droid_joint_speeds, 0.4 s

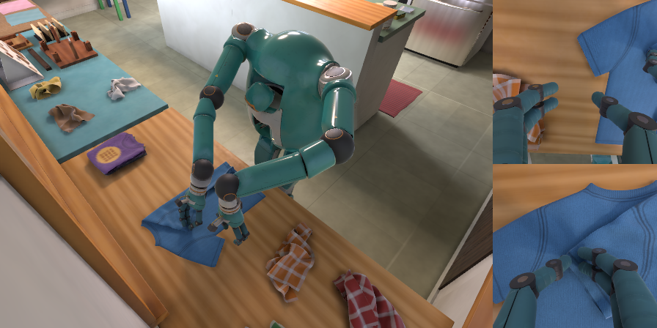R joints 85 -4 -80 30 -118 55 -32, 611 119 809, 45 8 -89, 7 -100 -6, 8, tips 0 -13 145, 12 12 146, -12 12 147. L joints 89 60 -89 75 -80 75 -56, 548 299 916, 0 1 -100, 3 -100 -1, 45, tips 0 32 145, 12 -30 146, -12 -30 146. Torso joints 486. Base. Camera 820 680 1761, -44 -50 -74, -75 66 0

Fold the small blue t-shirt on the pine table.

[-0.01, 0.11, -0.03, 0.31, -0.05, 0.08, 0.22, 0.91, 0.000, -0.003, 0.000, 0.000, 0.006, 0.001, 0.000, 0.006, -0.001, -0.01, -0.07, 0.01, -0.14, 0.01, 0.01, -0.07, 0.64, 0.000, 0.000, 0.000, 0.000, 0.000, 0.000, 0.000, 0.000, 0.000, 0.000, 0.000, 0.000, 0.000]
